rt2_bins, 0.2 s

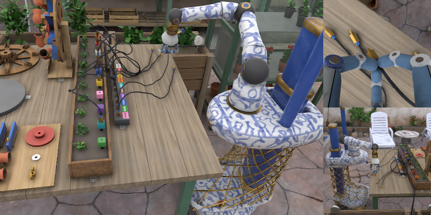R 308 -481 68, 0 -33 -94, 0 94 -33, 4, tips 0 -8 129, 10 4 132, -10 4 132. Base. Camera 697 869 805, -22 -75 -63, -97 21 9

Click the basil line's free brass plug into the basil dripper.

0 128 128 128 128 128 128 255 128 128 128 128 128 128 128 128 128 128 128 128
